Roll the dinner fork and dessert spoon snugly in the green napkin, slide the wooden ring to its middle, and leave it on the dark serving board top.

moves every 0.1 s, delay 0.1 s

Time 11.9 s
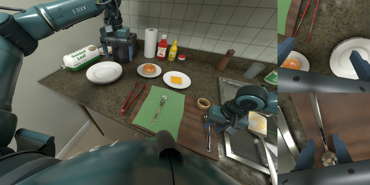C548 R582616300500600500408500539036e631537247 L476566363500600500402500522110e417526319

hold
hold
R500505500e498498504
R499511499
R499512499499500501500
R500511499
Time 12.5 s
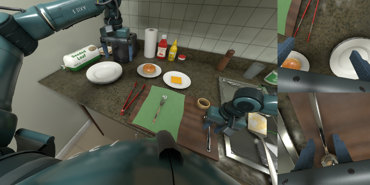C548 R582619300500600500408500539036e631538249 L476566363500600500402500522110e417526319

R500507500
hold
hold
R500499500500500500464
hold
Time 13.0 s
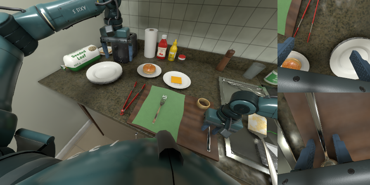C548 R582622300500600500408500540036e631538250 L476566363500600500402500522110e417526319

R500500500
hold
hold
hold
hold
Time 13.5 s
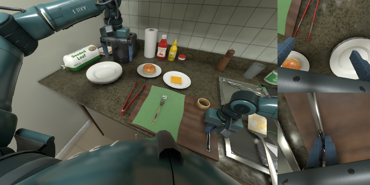C548 R582621300500600500408500539006e631538250 L476566363500600500402500522110e417526319

hold
R500492500 L502506493501501500460
R500484500 L504513486502502499460
R495478502 L506521475504504498460
R489477506 L510529466506505498460
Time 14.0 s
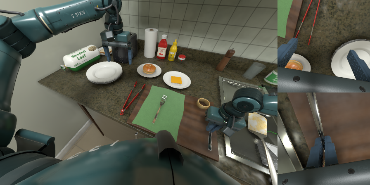C548 R581616300499600500408500540006e631537249 L477571357502600503403501525090e413529317

R477484512500500499500 L512536459507506498460
R466492519500501499500e483492539 L513541454508508498460
R455497525e473492551 L514543452508508497460
R448498529501502500500e466494554 L514542452507508497463
R445498530e461497552 L513537456506507497500
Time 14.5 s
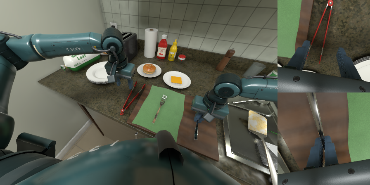C548 R564611309501600499409501541006e624533264 L484590335507598516407500536049e406535315

R446498529501502501500e459499546 L511531463506506498500
R446498529 L508524472504505498500
R449499528500501500500 L505515483502503499500
R457502523500501500500 L503507492
R467506518
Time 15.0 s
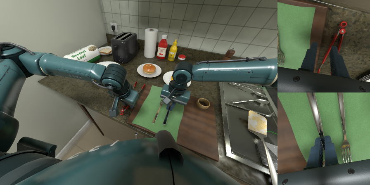C548 R533610325501600499410501543006e597534291 L488603319511597523410500544026e408543316

R480513511501501501500 L500500500500500500500
R490519505
R497519502e493507504
R500516501
R501509500
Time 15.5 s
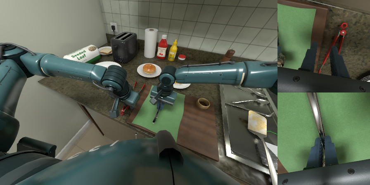C548 R527619328500600500410500544006e590539295 L488604319511597523410500544026e408543316

R500503500500500500520
R500501500
hold
hold
hold
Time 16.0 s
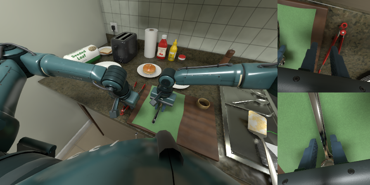C548 R527620328500600500410500544026e590539295 L488604319511597523410500544026e408543316

hold
R500492500
R501484500
R504478502501500499500
R509477506503500498500 L501500499
R521484514506500497500 L507501497
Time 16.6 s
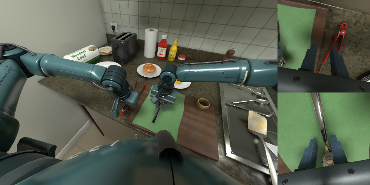C548 R529613329501600501410500544026e592535293 L488604319511597523410500544026e408543316

R533493522509500495500 L515502494
R544499528512500494500e517492489 L526503490
R549501532514500493500e519493487 L535504485
R550502532515500492500e517497488 L545505480
R545504529513500493500e514499490 L552506478500500499500
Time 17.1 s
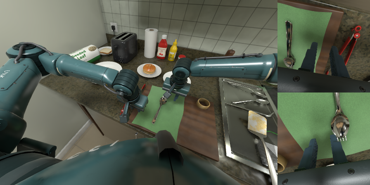C548 R547610341509598519410500544026e599531289 L499605315511597523410500544026e421544322

R533509523509500495500e509504494 L555506476
R521515515506500497500 L554506476
R510518508 L549507478
R504516504 L542508482
R500509501 L530514487
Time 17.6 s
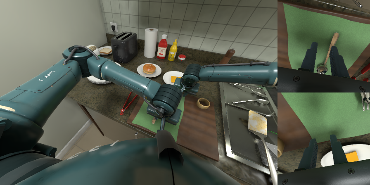C548 R562615352517593533410500545026e603534286 L527608303511597523410500544026e454548325

R499503500 L517518493
L507519497
L502515500
L500509500500501500500
hold
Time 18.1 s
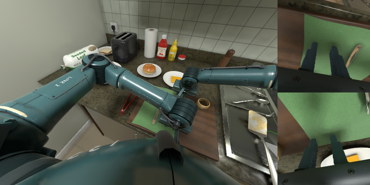C548 R562618352517593534410500545026e603536287 L536617299511597523410500544026e464553323

hold
hold
R500502500 L500502497
R500506500 L500506491
R500508501 L500509490
R501508501 L500509496500499500500
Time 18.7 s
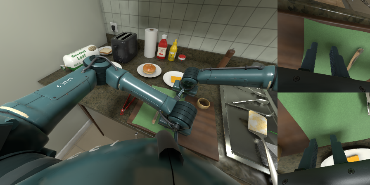C548 R562619352517593533410500545026e603536287 L536618298512597523411500545026e465554322

R501507501 L500508500
R500506501 L500506501
L501504501
R500505500 L501503501
hold
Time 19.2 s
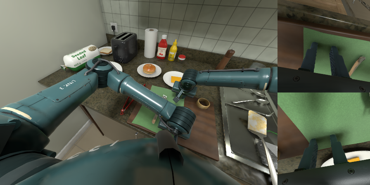C548 R563621353517592534410500545026e603538288 L536622297512597523410500544026e466556322

L500503501
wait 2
R499504500500500500493 L500503502500500500493
R498504501 L498503503
R497504502500500501490 L497503503500500500490
R497504501 L496503503500500500493
R497504501499500500493 L496503503500500500492
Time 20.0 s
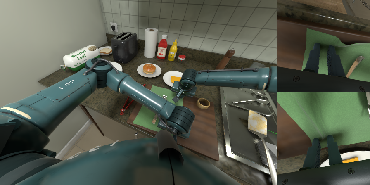C548 R562621353517592535410500544014e602538288 L535622297512596523410501544016e465556322

R496504502 L495503503
R497504502 L496503502499500500495
R497504502500500501495 L496503502
L497503502
R499504501
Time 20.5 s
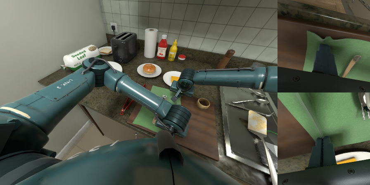C548 R560621354517592534410500544002e601538289 L534622298513596523410501544000e463556323

hold
hold
hold
L500497501500500501528
L501493501500501502500
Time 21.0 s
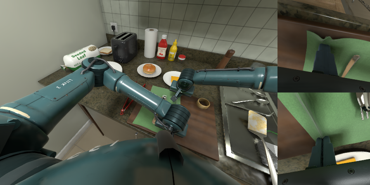C548 R560621354517592534410500544002e601538289 L533622299513597523410501544000e462555323

L504491501
L506492501500500501500
hold
L502499501
L500500501
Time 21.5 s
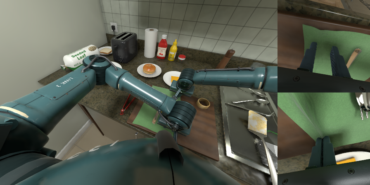C548 R560621354516592534410499544002e601538289 L535618299511597523411499545028e464553323

hold
hold
hold
L500501501
hold
